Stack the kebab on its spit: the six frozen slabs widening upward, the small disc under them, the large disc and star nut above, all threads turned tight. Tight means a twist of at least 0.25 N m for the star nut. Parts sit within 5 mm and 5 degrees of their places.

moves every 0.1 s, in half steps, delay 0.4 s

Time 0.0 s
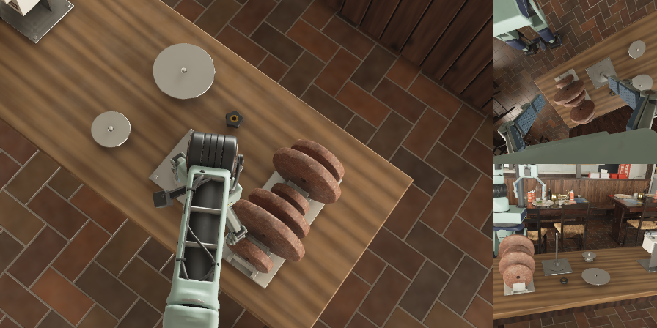C571 R504791323500600500436500577138e495708237

hold
B500501500
B500503500
B500506500
B500510500
B499513500
B499516500
B499519500
B500522500
B500525500
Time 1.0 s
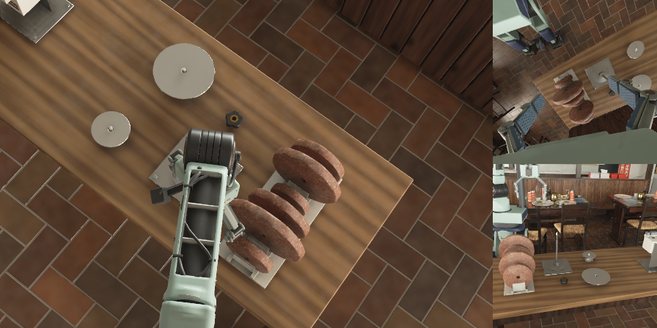C571 R502791326500600500436500577138e492708240

B499527500
B499529500
B499531500
B499534500
B499535501
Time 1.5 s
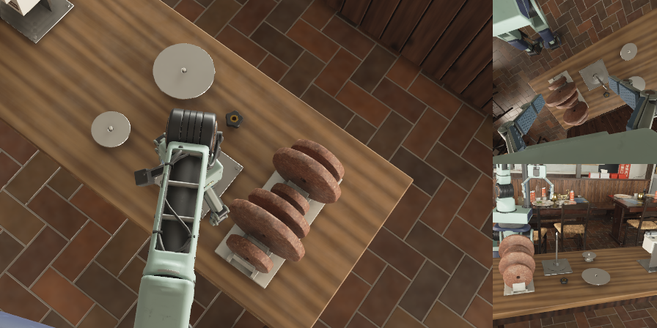C571 R495791335500600500436500577138e484708249

B499536501
B499537500
B499539500
B499539500
B499539500
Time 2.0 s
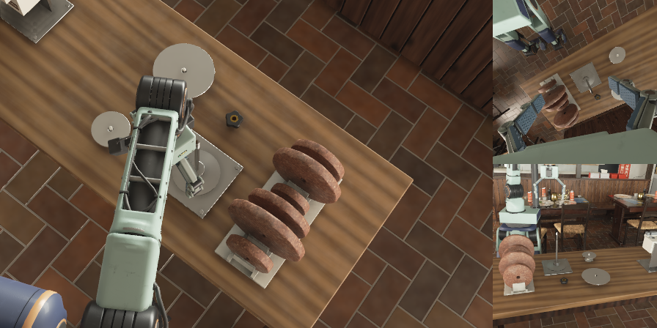C571 R483792348500600500436500577138e472708263

B499539500
B499539500
B499539500
B499538500
B498538500
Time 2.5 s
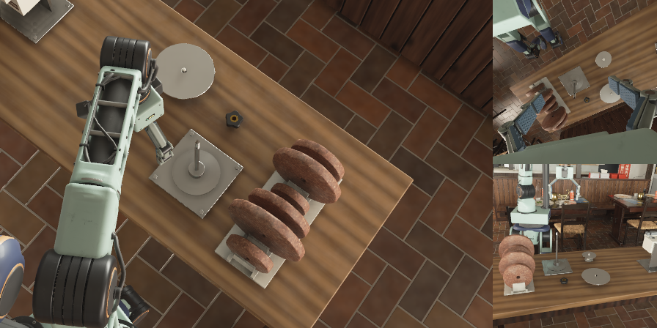C571 R469791364500600500436500577138e458708279

B498537500
B499535500
B500532501
B499531501
B499528500
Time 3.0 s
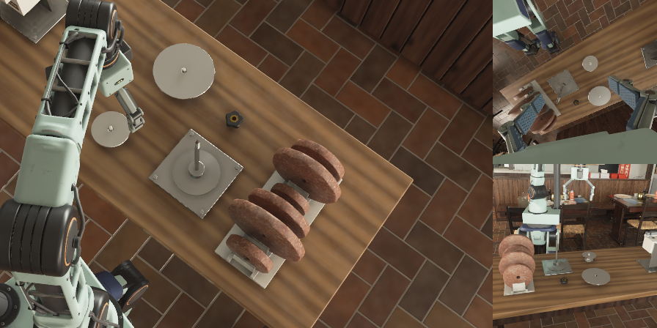C571 R455791379500600500436500577138e444708294

B499526500
B499524500
B499522500
B500519500
B500515500
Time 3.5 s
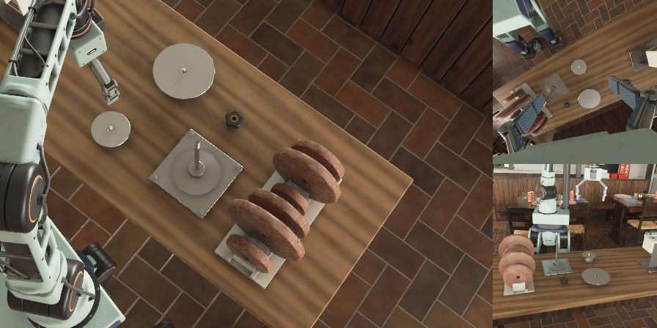C571 R444792392500600500436500577138e434708307

B500512500
B500509500
B500506500
hold
hold
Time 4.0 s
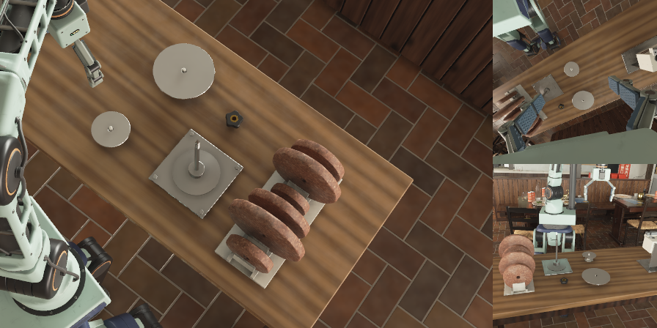C571 R437792400500600500436500577138e428708314

hold
hold
hold
R502514500496494502500
R504532500490488504500
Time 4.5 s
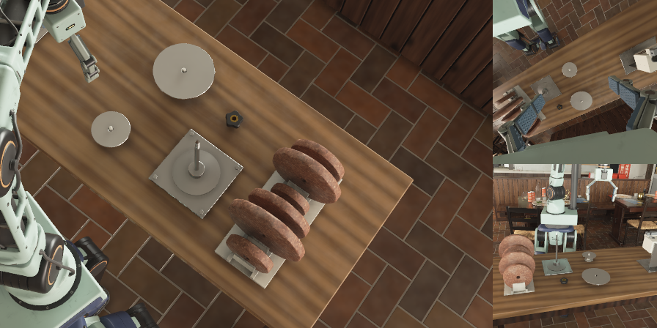C571 R436791401500600500436500577138e427708315

R506548502486482506500
R508558504484478506500
R508566502480476506500
R508570502480474508500
R508572502480474508500
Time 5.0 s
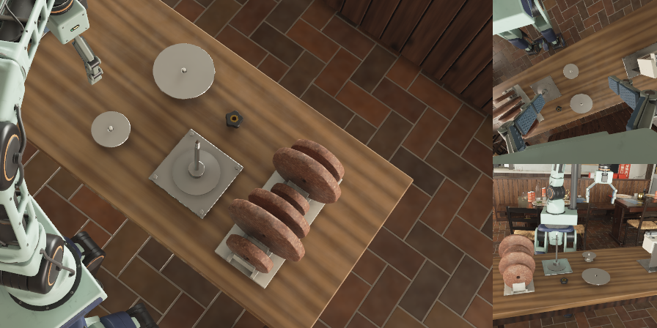C571 R437797402498600494430503572138e428709320

R508572502480474508482
R508572502478474508500
R510572502478474508500
R510572502480474508500
R510570502482474508500
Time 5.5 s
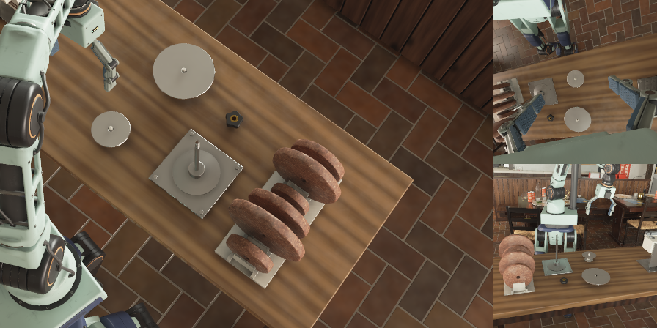C571 R439816402495596473415510551137e433716339

R508572502480474508500
R510574502480474508500
R510572502480474508500
R510572502480472508500
R508572502480472506500
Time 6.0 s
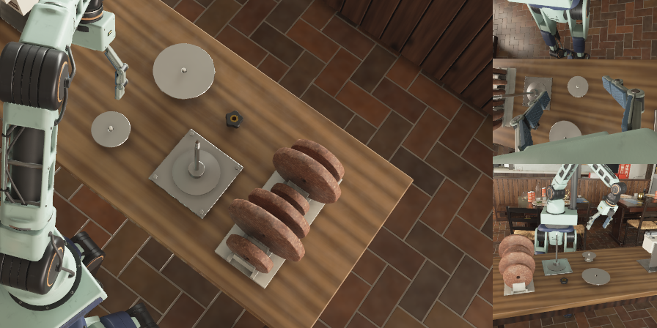C571 R441836403497588453404510526120e438730359

R508572502480474506500
R508570502482476508500
R510564502482476508500
R508552502486480506500
R504540502490486504500
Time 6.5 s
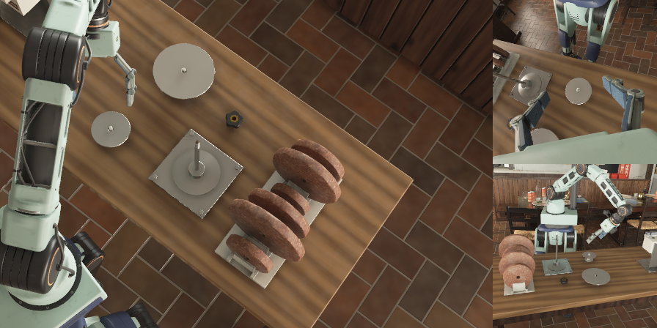C571 R444856403505577437400506500120e439751376

R502520500
R500506500500498500500
hold
hold
R500516496
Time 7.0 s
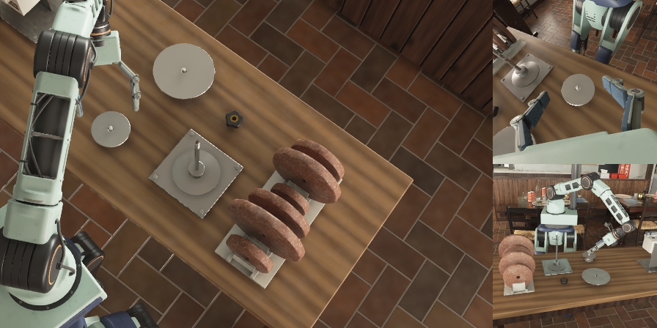C571 R445868404511569429401499484120e438766383

R500534490
R502548482
R504550476
R504544476
R502532482
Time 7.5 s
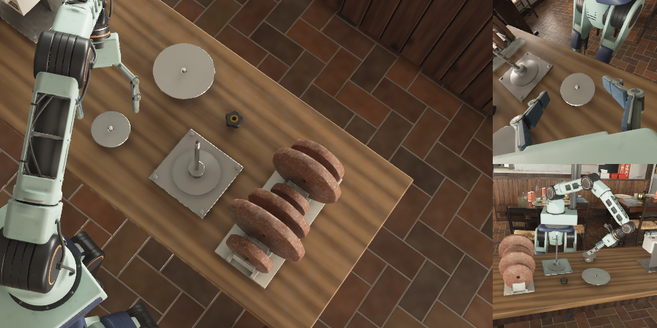C571 R445872403511570429401500484120e438767384

R502518490
hold
R500500502
R498500502500500500460
R498500500500500500460
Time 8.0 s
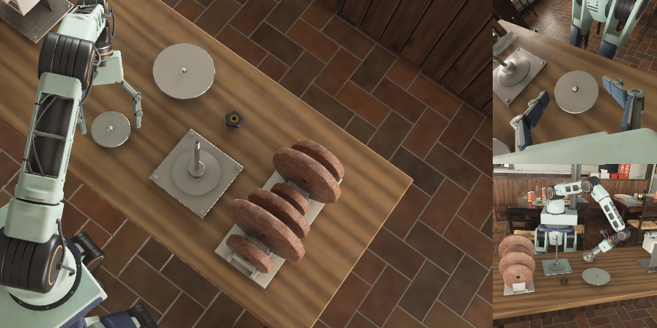C571 R446882397511569429401500484120e439771385

R500500500500500500460
R500500500500500500460
R500500500500500500460
R500500500500500500490
R500500500500500500490
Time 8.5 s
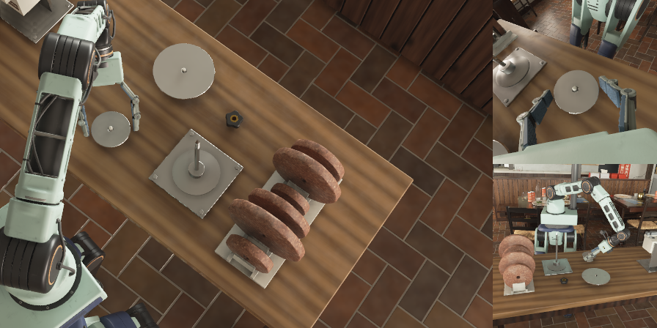C571 R446882398511570429401500484095e439771385

R500500500500500498490
hold
hold
hold
hold
R500484500
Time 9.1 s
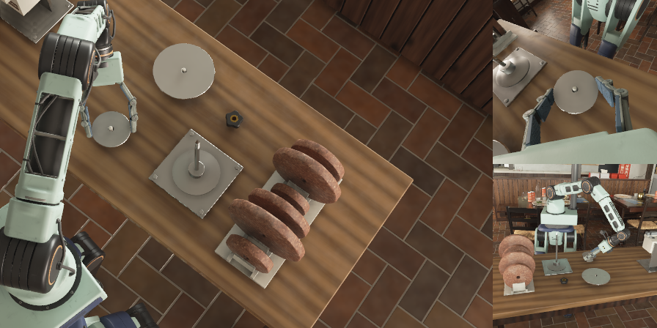C571 R446882398512569429401500484094e439771385

R502466500500498500500
R506446496500494500500
R516432492498492500500
R532420484498484500500
R550416477498478500500
R562414471498476500500
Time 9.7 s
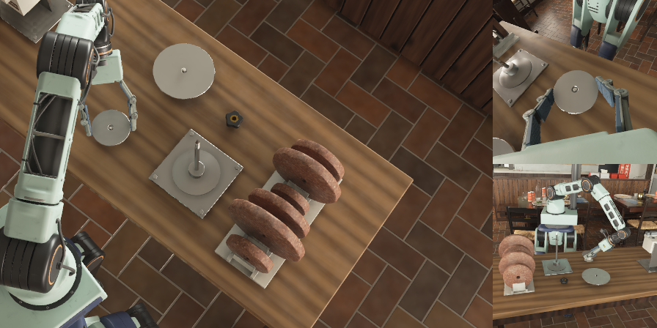C571 R446877398513570429402500483094e439765383

R568418469498474498500
R570420469498474498500
R568420467498474498500
R570422467498474498500
R572424467498472498500
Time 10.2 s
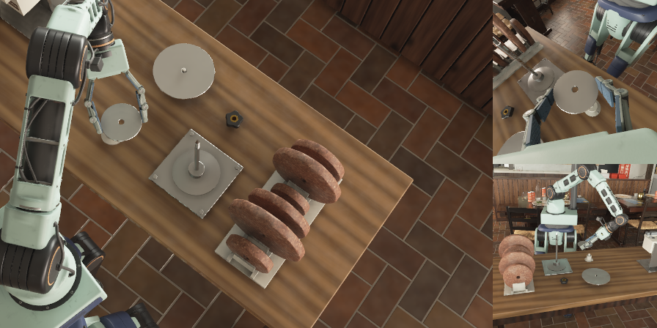C571 R458855392525569432406500466094e440745372

R576430465498472498500
R578438465498472498500
R582458465498472500500
R580480465500474502500
R566498471500478502500
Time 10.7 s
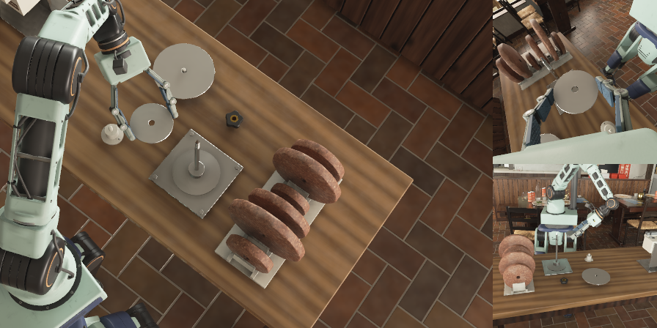C571 R478834383542569441418501443094e441728355

R544508480502484500500
R524508490
R508504498500498500500
R500500500
hold
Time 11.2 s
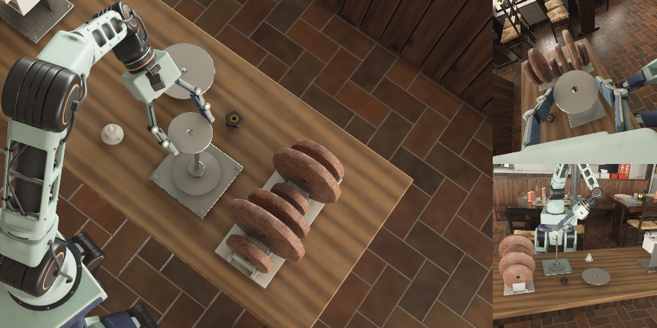C571 R497827374553569452433500426094e443720343

R498502500
R498516500
R496532502
R496542502
R498552502
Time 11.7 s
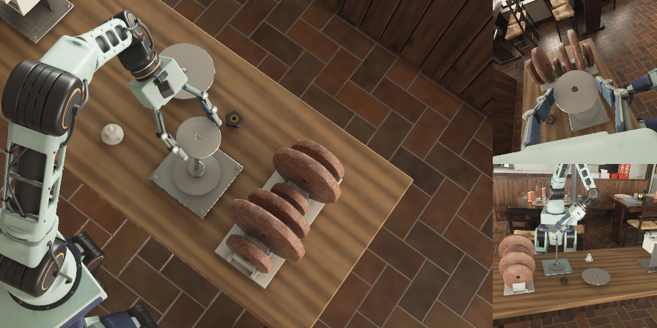C571 R499828373554570453435500424094e443720343

R500570500
R500586500
R500598500
R500602502
R500602502
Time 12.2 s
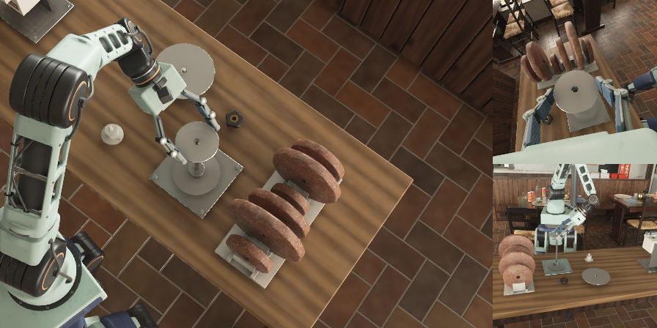C571 R499839373554569453435500424094e446726351

R498598500
R500580500502498500500
R500562500
R500544500
R500532500500500500519
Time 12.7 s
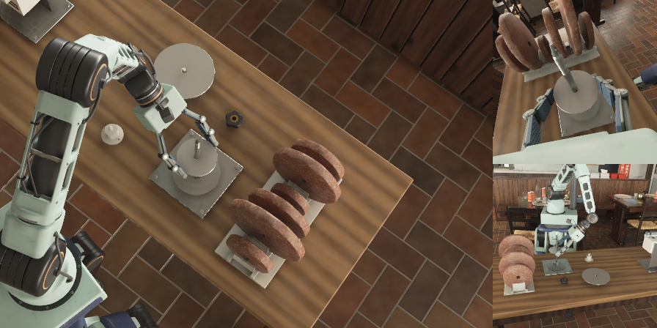C571 R499866373554569452434499424094e450742367

R498516502
R498504500
hold
hold
hold
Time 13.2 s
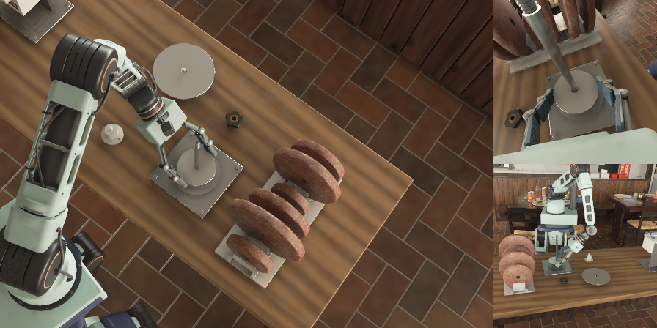C571 R499880373555569453435500424101e451751373

R492482506
R486464512
R494444506504498504500
R510432492506498506500
R530424476508496508500
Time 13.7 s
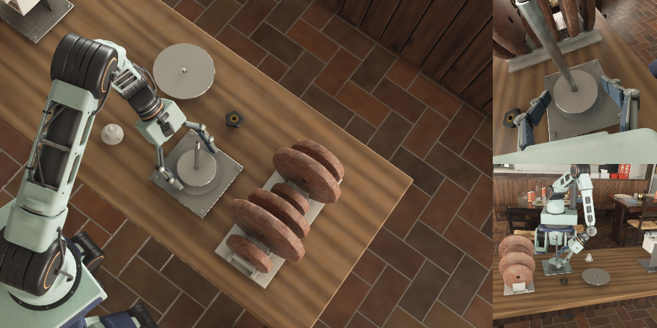C571 R498880373555569453435500424114e451750372

R542426466508496510500
R552426459508496510500
R556432459508496508460
R564438463508496508460
R574448471508496510460
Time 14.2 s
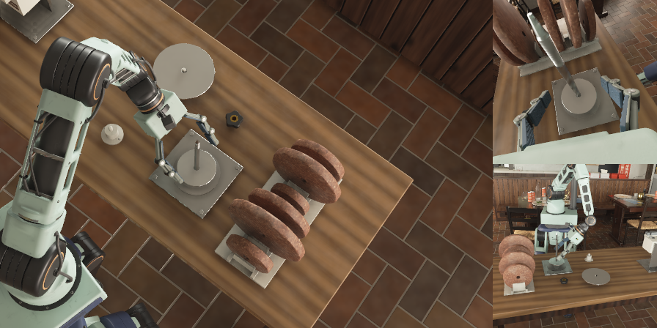C571 R501863371552574458437501422114e451732357

R584464487506498510460
R592480503506498510460
R592494509504498508460
R582502505504498506467
R566508501504498504500
